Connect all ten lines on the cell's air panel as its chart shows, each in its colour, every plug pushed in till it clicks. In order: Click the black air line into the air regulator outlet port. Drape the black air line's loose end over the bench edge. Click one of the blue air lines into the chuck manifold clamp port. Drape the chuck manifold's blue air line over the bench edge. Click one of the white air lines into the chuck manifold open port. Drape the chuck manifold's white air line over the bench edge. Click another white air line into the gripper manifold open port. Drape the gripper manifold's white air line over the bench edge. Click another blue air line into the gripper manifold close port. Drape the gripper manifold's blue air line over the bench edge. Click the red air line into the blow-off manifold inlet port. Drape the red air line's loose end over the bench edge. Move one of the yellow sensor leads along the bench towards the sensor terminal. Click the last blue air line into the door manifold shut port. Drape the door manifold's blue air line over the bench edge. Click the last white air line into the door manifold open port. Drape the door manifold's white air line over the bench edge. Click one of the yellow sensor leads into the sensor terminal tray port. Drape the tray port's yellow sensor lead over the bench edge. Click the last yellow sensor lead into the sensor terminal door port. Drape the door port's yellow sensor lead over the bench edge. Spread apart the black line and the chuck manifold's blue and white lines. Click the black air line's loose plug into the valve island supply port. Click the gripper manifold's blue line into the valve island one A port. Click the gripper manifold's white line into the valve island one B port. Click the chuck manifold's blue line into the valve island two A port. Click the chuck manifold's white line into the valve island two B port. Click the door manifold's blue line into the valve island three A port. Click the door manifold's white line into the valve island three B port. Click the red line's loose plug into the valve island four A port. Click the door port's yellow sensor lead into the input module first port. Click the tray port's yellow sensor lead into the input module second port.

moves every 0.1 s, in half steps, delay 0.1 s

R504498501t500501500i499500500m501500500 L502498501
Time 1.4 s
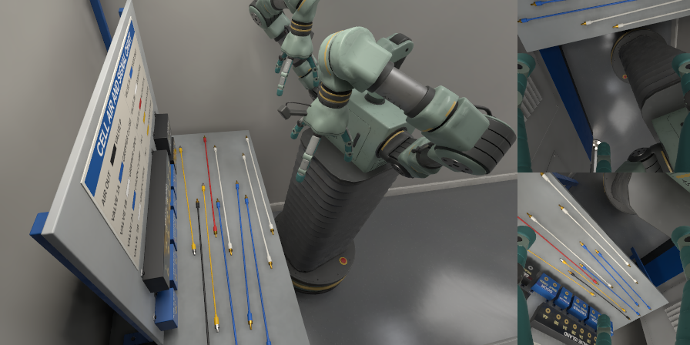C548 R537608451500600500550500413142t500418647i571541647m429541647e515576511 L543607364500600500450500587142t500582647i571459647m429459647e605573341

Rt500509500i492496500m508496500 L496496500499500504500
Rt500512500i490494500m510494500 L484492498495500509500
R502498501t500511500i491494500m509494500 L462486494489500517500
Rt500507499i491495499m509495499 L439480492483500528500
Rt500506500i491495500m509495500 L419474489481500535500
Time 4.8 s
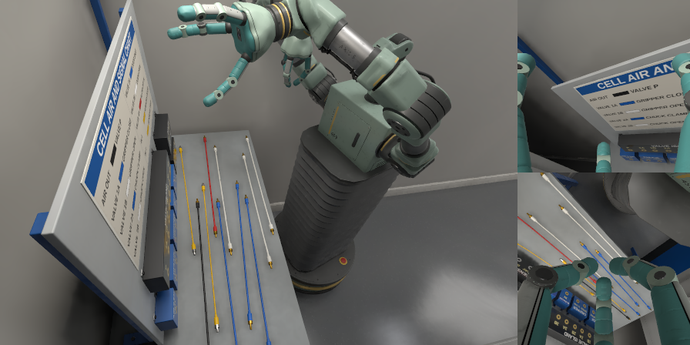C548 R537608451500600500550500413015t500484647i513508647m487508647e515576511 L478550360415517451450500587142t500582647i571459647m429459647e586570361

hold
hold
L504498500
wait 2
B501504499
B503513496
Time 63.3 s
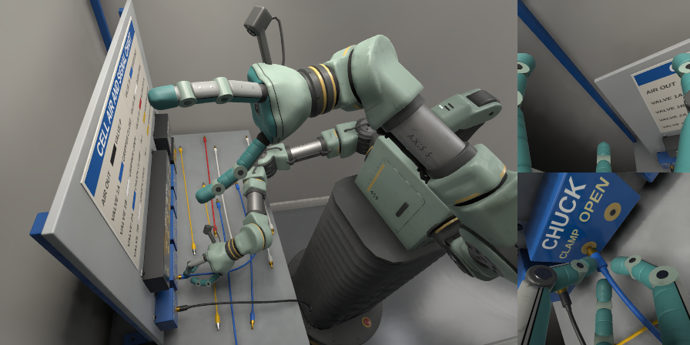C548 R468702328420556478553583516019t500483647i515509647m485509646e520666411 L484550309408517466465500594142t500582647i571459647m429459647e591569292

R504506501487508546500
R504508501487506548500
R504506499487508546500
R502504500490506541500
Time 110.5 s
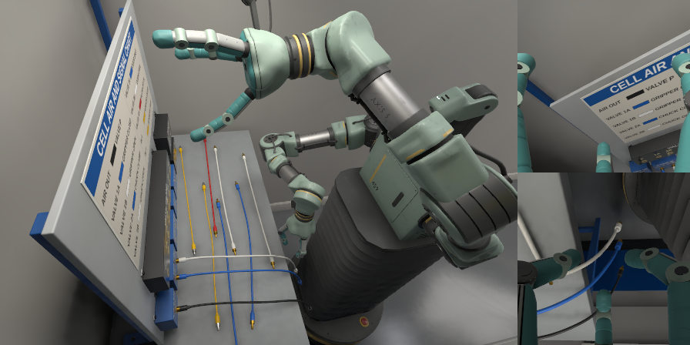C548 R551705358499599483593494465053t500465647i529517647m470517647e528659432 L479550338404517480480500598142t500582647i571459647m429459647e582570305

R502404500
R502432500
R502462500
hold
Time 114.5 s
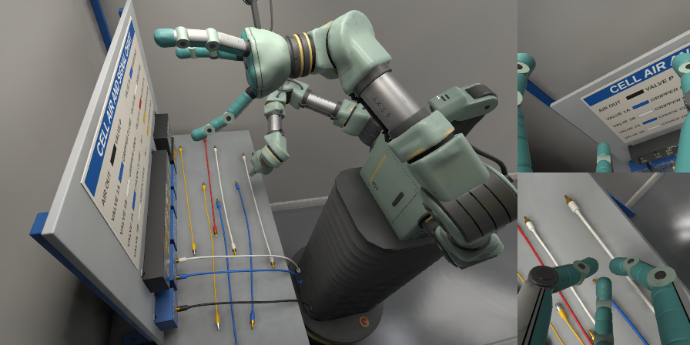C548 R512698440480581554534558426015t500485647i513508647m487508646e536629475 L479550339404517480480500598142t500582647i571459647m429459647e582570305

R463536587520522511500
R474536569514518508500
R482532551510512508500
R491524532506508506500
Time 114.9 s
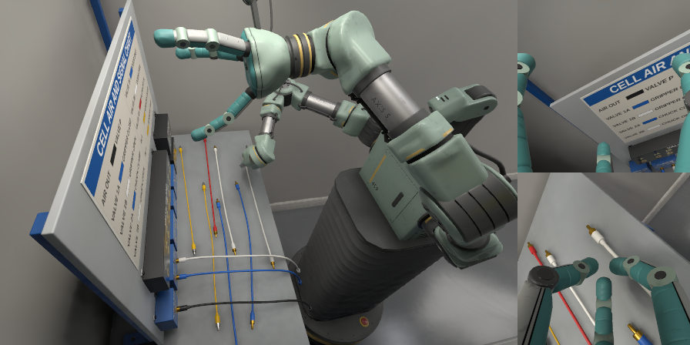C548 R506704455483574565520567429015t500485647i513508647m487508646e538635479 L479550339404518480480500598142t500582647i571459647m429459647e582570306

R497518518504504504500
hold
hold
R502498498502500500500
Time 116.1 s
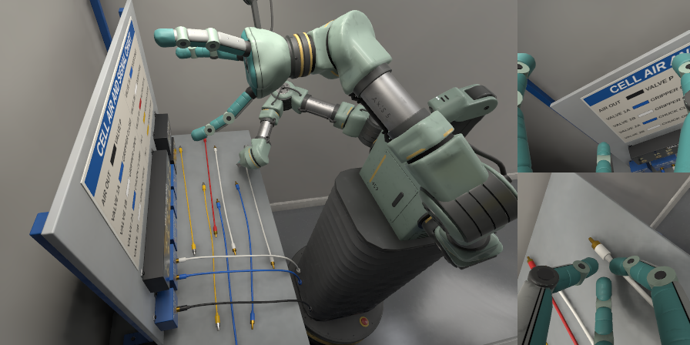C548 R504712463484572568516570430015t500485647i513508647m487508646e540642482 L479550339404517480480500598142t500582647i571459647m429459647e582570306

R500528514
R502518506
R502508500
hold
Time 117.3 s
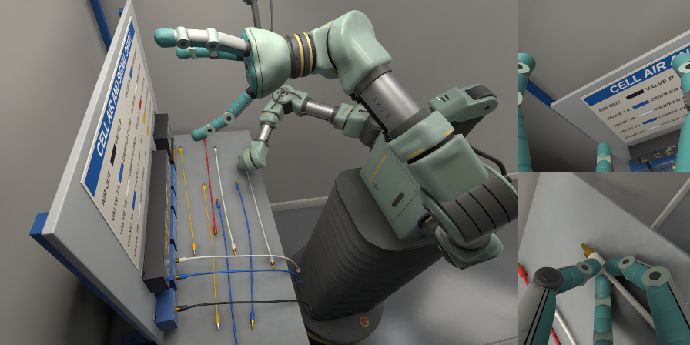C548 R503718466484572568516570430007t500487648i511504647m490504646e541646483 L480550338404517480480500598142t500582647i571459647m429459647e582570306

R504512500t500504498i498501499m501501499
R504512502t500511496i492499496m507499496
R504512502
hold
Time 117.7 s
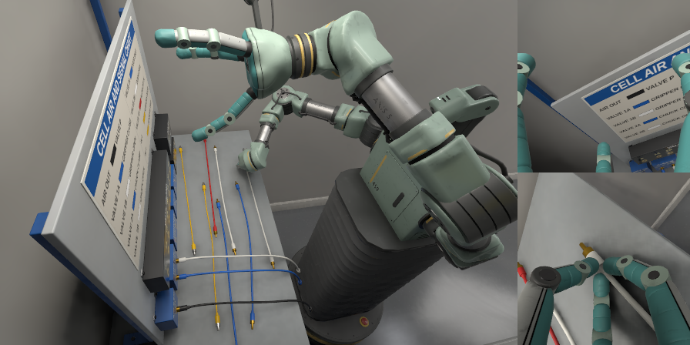C548 R503718465484571569516570431007t500486648i510502646m491502645e540646482 L480550338404517480480500598142t500582647i571459647m429459647e582570306

hold
hold
R504506502
R504498502
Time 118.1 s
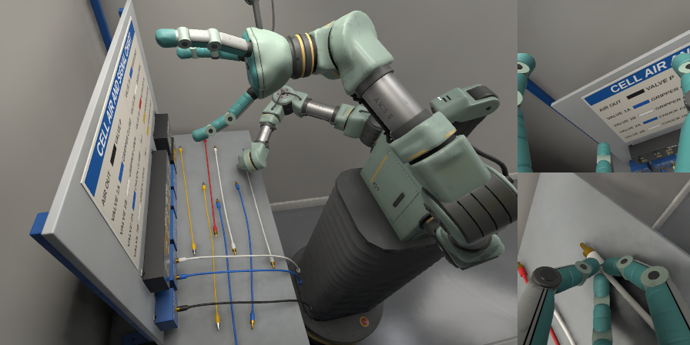C548 R503718465484571569515571431007t500486648i510502646m491502645e540646482 L480550338404517480480500598142t500582647i571459647m429459647e582570306

R504484502
R504470498
R506454486496498500500
R509444468498494500500
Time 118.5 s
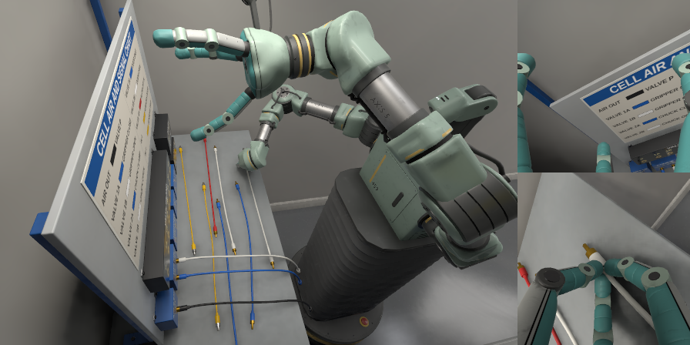C548 R503716466485572568516570430002t500493645i510504646m491504646e540643483 L479550339404518480480500598142t500582647i571459647m429459647e582570306

R514442442496488500500t500502499
R515448420496484498500e475470461
R516456400496480498500
R516462388496476498500
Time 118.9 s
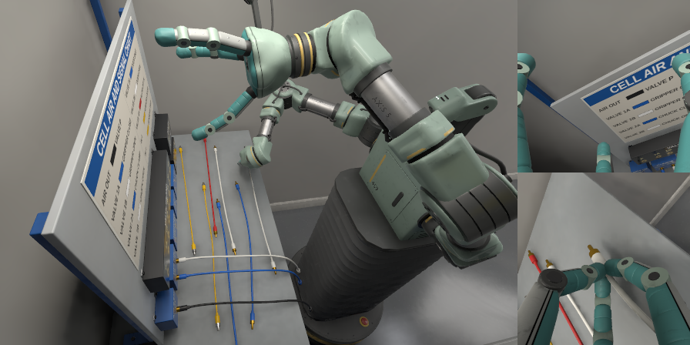C548 R505707456480573565521568430001t500494645i509504646m491504646e537637478 L480550339404517480480500598142t500582647i571459647m429459647e582570305

R514468382496472498500
R512472380496468500500
R504480378498464502500
R500488378500460504500e471512417
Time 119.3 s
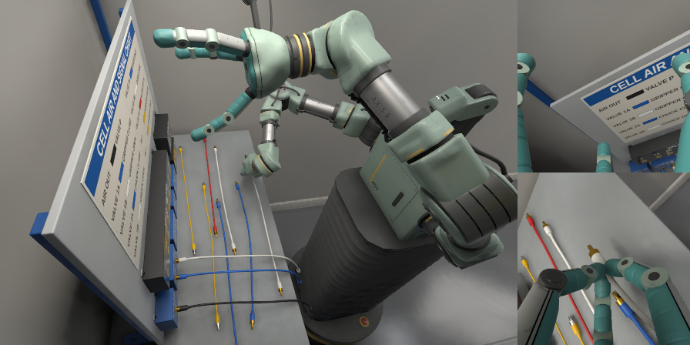C548 R506702436470575559534566433001t500494645i509504646m491504646e531632464 L479550338404518480480500598142t500582647i571459647m429459647e582570305

R494494378500456506500 Le494504504
R492498380502454508500
R486496379502452510500
R484498381502452508500
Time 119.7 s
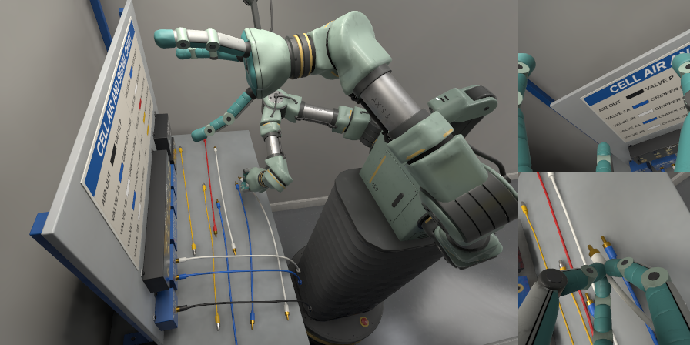C548 R504701414453573550547568444001t500494645i509504646m491504646e527635449 L479550339404517480480500598142t500582647i571459647m429459647e582569305

R480498389502452506500m507498497
R472494397502452506500e497566464
R461494409502452506500
R453492416502452504500
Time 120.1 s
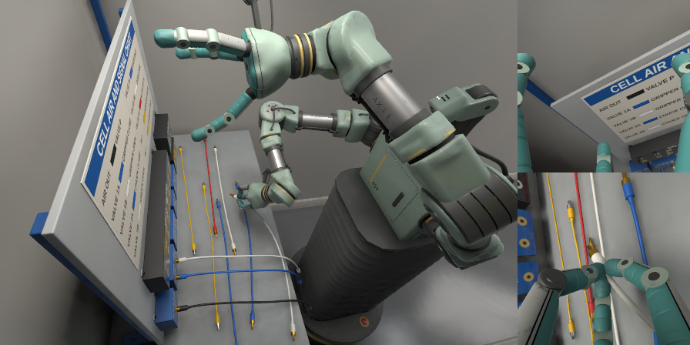C548 R499701394438570535559571461001t500494645i509504646m491504646e526644441 L480550338404517480480500598142t500582647i571459647m429459647e582570305

R447492422502452504500
R445490424504452504500
R445490426504450504500
R445490426504450504500
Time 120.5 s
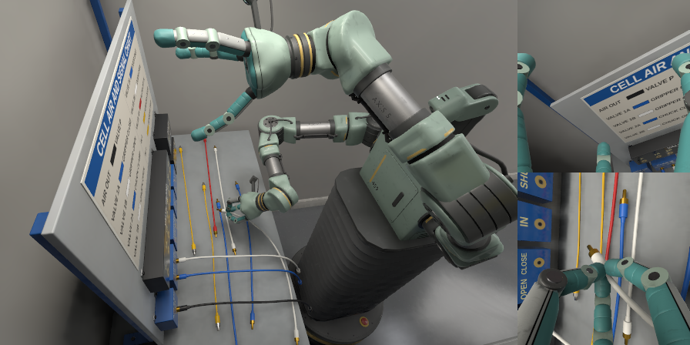C548 R489700380430569517566572480001t500494645i509504646m491504646e527655439 L479550338404518480480500598142t500582647i571459647m429459647e582570305

R445492426502452504500
R445492428502454504500
R444496436502458504500
R446500448502462502500
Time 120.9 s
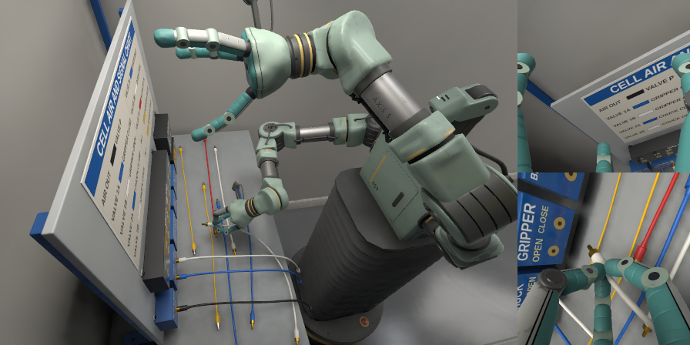C548 R479699367426568499568574500001t500494645i509504646m491504646e528658437 L480550338404517480480500598142t500582647i571459647m429459647e582570305

R453504466500470502500
R461506479500478502500
R472506491
R482506495500492502500
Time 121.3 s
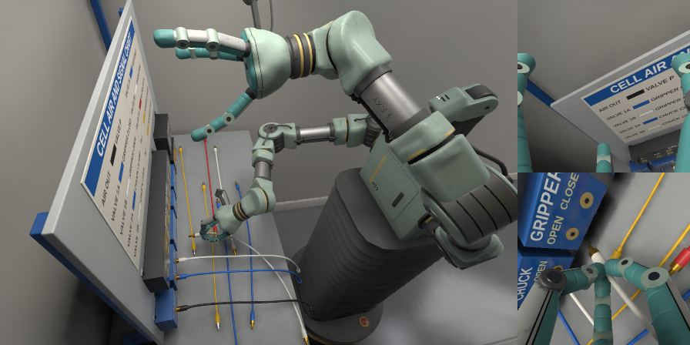C548 R471700360427567487566574512001t500494645i509504646m491504646e527657437 L479550338404518480480500598142t500582647i571459647m429459647e582570305

hold
hold
hold
hold
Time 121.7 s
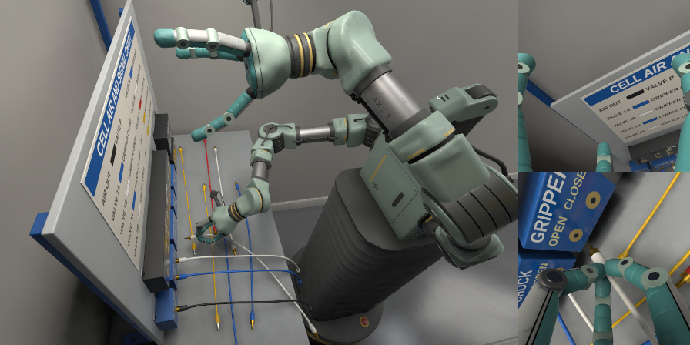C548 R469701360427567485565575514001t500494644i509504646m491504646e528658437 L480550338404517480480500598142t500582647i571459647m429459647e582570305

hold
hold
hold
hold
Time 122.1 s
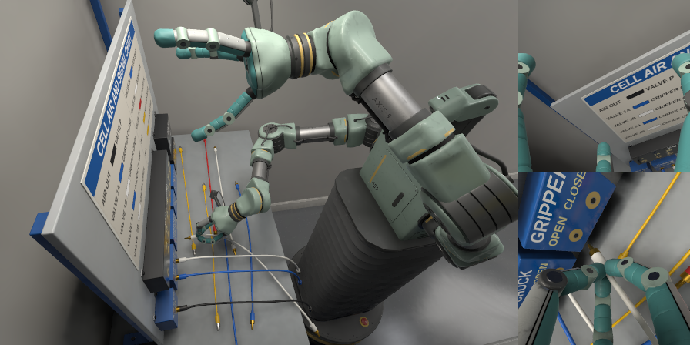C548 R469701360427567485565575514001t500494644i509504646m491504646e528658437 L480550338404517480480500598142t500582647i571459647m429459647e582570305

hold
R498496500498500504500
R494496500498498508500
R488498498498496514500
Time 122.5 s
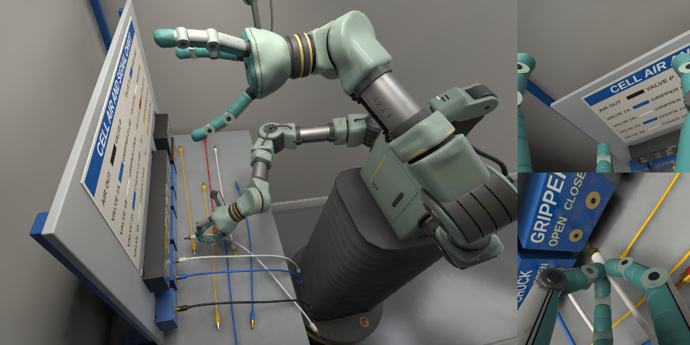C548 R469701360426566485564575513001t500494644i509504646m491504646e528658437 L480550338404517480480500598142t500582647i571459647m429459647e582570305

R484500495497494518500
R484502495497496518500
R488500498496496514500
R494498498498498508500
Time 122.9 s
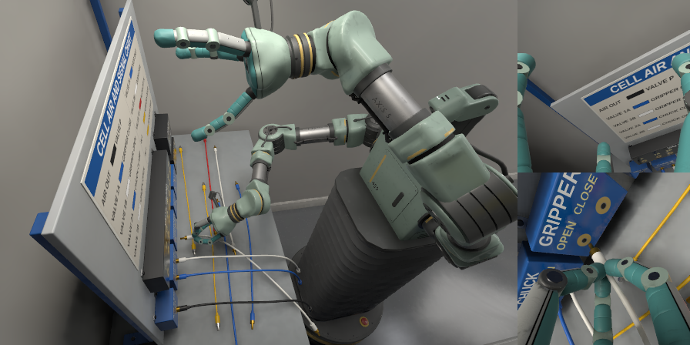C548 R466701359421558482557581514001t500494644i509504646m491504646e528661438 L480550338404517480480500598142t500582647i571459647m429459647e582570305

hold
hold
R502498500
hold
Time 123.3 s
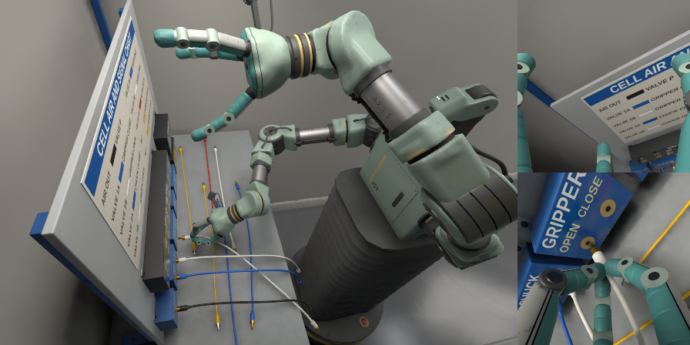C548 R465701359420556481555583514001t500494644i509504646m491504646e528661438 L480550338404517480480500598142t500582647i571459647m429459647e582570305

hold
R504496496
R504496494
R500496492
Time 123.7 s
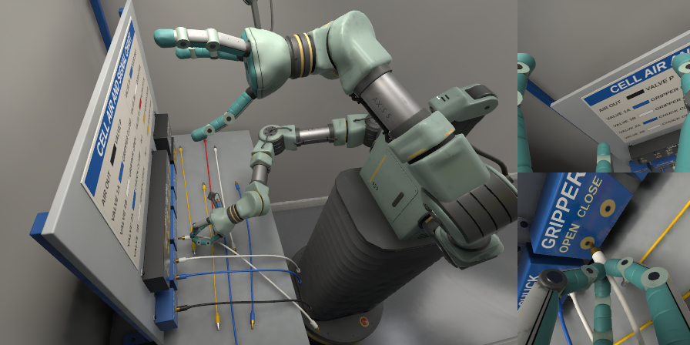C548 R465702358420556481555583514001t500494644i509504646m491504646e528661438 L479550338404517480480500598142t500582647i571459647m429459647e582570305

R494496496
R490496498
R490496498
hold
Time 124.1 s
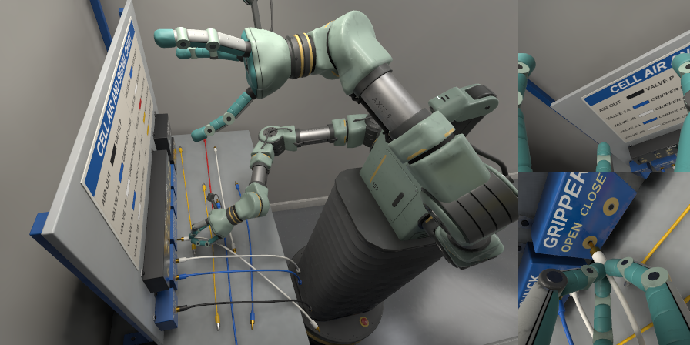C548 R464701358420556481555583514001t500494644i509504646m491504646e528661437 L480550338404517480480500598142t500582647i571459647m429459647e582570305

R498498500
hold
hold
hold
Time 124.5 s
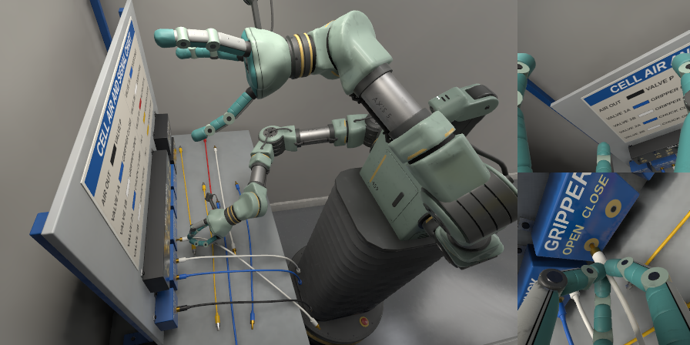C548 R463702357420556481555583514001t500495644i509504646m491504646e528661436 L480550338404517480480500598142t500582647i571459647m429459647e582570305

hold
R498496500
R494496500
R492496498
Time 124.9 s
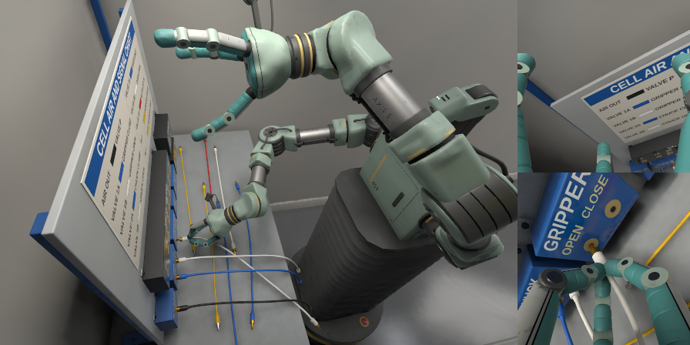C548 R463702357420556481555583514001t500495644i509504646m491504646e528661436 L480550338404517480480500598142t500582647i571459647m429459647e582570305

R490498498
R488498500
R486498500
Rt500501500i492496496m507496496
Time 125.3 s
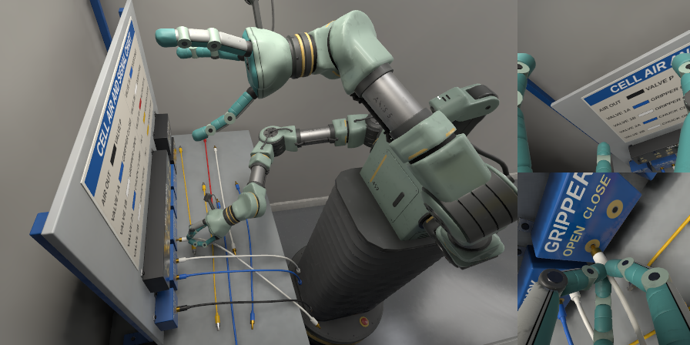C548 R462702357420557481555582514001t500496644i509505646m491505646e528661436 L480550338404517480480500598142t500582647i571459647m429459647e582570305

R490496500i491495496m509495496
Rt500502499i491494495m509496495
Rt500501500i493495497m507497497
hold
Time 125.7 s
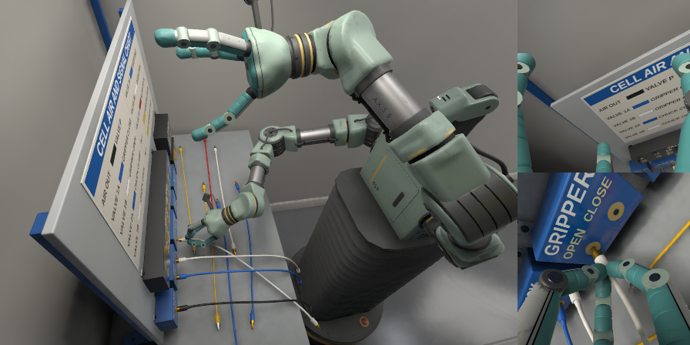C548 R461702357420557481555582514001t500496644i509506646m491505646e528660435 L480550338404517480480500598142t500582647i571459647m429459647e582570305

hold
hold
Ri493494496
hold
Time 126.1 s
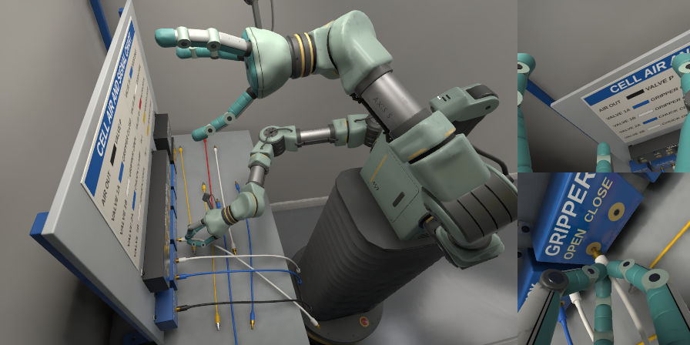C548 R461702357420557481555582514002t500496645i509507647m490505646e528660435 L480550338404517480480500598142t500582647i571459647m429459647e582570305

R494498500
R492498500
R490498500
hold
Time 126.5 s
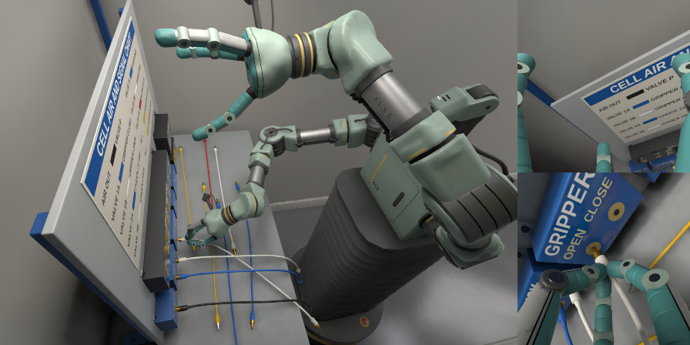C548 R461702357420557481555582514002t500496644i509507647m490505646e528660435 L480550338404517480480500598142t500582647i571459647m429459647e582570305

hold
hold
R498496500
R504496502
R512498502
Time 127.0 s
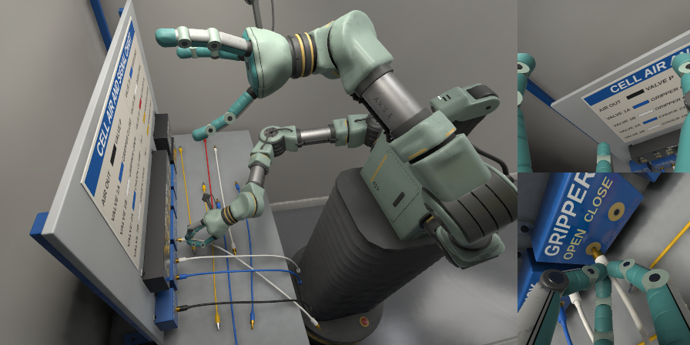C548 R461702357420557481555582514002t500495645i509507647m490505646e528660435 L480550338404517480480500598142t500582647i571459647m429459647e582570305

R518498503
R524498503
R526496503
R520496503m507497497
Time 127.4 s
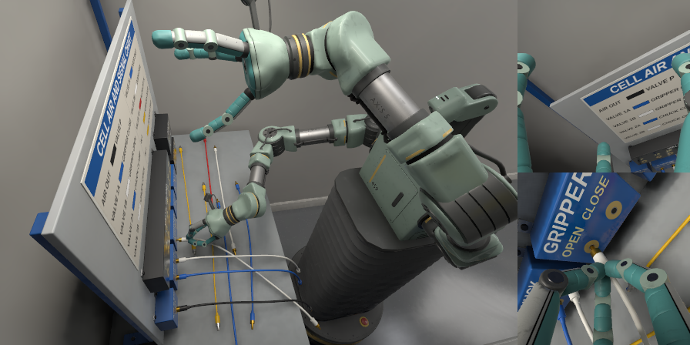C548 R463702358420556481555583514000t500494645i508504646m492504646e528661437 L479550338404518480480500598142t500582647i571459647m429459647e582570305

Rt500502502i497498501m503499501
Rm503499501
Rt500504501i495497500m505498500
Rt500506499i493496498m507496498
